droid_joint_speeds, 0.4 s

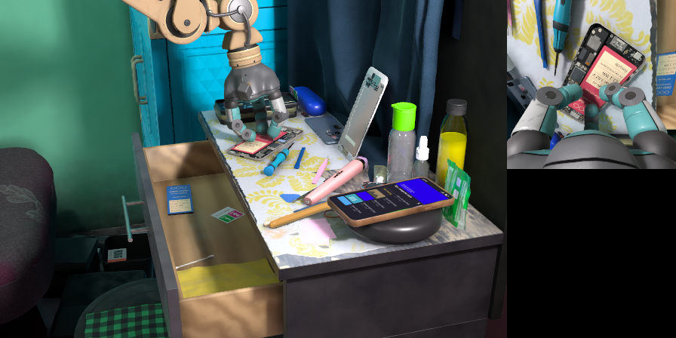R joints -59 69 127 -11 82 -125, 440 612 775, 23 2 -97, -97 -9 -24, 27, tips 0 -25 120, 20 12 118, -20 12 118. Torso joints 62. Camera 1159 -273 1224, -58 70 -42, 77 63 -3

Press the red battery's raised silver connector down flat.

[0.09, 0.14, -0.19, 0.28, 0.20, -0.11, 0.73, 0.000, 0.000, 0.000, 0.003, 0.000, 0.001, -0.005, 0.003, 0.001, 0.000]
